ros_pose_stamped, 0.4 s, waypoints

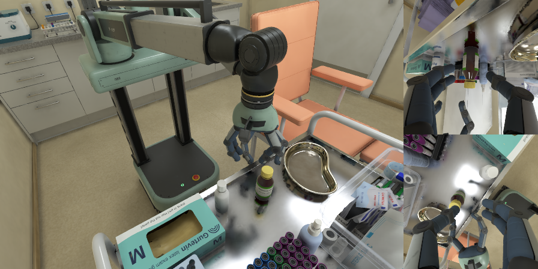R 738 -63 949, 0 0 -100, -83 -56 0, 40, tips 0 -29 145, 12 29 146, -12 28 147. L 716 16 871, 64 -54 -55, 64 77 0, 57, tips 0 37 145, 12 -36 146, -12 -36 146. Camera 988 -336 1312, -67 39 -63, 54 84 -6
right_pose: {position: {x: 0.7381, y: -0.0634, z: 0.9493}, orientation: {x: -0.883, y: 0.470, z: 0.001, w: 0.000}}
right_gripper: {position: 0.0404}
right_thumb: {thumb_x: 0.0000, thumb_y: -0.0292, thumb_z: 0.1454}
right_index: {index_x: 0.0115, index_y: 0.0285, index_z: 0.1461}
right_middle: {middle_x: -0.0115, middle_y: 0.0281, middle_z: 0.1469}
left_pose: {position: {x: 0.7158, y: 0.0164, z: 0.8711}, orientation: {x: 0.301, y: 0.827, z: -0.162, w: 0.447}}
left_gripper: {position: 0.0567}
left_thumb: {thumb_x: 0.0000, thumb_y: 0.0374, thumb_z: 0.1453}
left_index: {index_x: 0.0115, index_y: -0.0365, index_z: 0.1459}
left_middle: {middle_x: -0.0115, middle_y: -0.0365, middle_z: 0.1463}

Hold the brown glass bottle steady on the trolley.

right_pose: {position: {x: 0.7385, y: -0.0635, z: 0.9491}, orientation: {x: -0.886, y: 0.463, z: 0.001, w: 0.000}}
right_gripper: {position: 0.0405}
right_thumb: {thumb_x: 0.0000, thumb_y: -0.0289, thumb_z: 0.1454}
right_index: {index_x: 0.0115, index_y: 0.0289, index_z: 0.1461}
right_middle: {middle_x: -0.0115, middle_y: 0.0289, middle_z: 0.1467}
left_pose: {position: {x: 0.7549, y: -0.0165, z: 0.8384}, orientation: {x: 0.299, y: 0.828, z: -0.163, w: 0.446}}
left_gripper: {position: 0.0514}
left_thumb: {thumb_x: 0.0000, thumb_y: 0.0323, thumb_z: 0.1453}
left_index: {index_x: 0.0115, index_y: -0.0315, index_z: 0.1459}
left_middle: {middle_x: -0.0115, middle_y: -0.0315, middle_z: 0.1462}
